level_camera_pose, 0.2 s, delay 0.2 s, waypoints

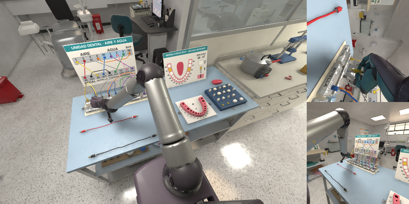R -384 676 565, -18 56 81, -98 -5 -18, 1, tips 17 36 106, 19 58 107, 6 45 63, -10 43 56, -22 42 51. Base. Camera 1604, 0 77 64, 100 0 0
R404669391482556581402495482001t500500500i500500500m500500500r500500500l500500500 B500500500

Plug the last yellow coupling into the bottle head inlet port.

R401679402482540590402491484000t502515491i503484490r500499500l501500500
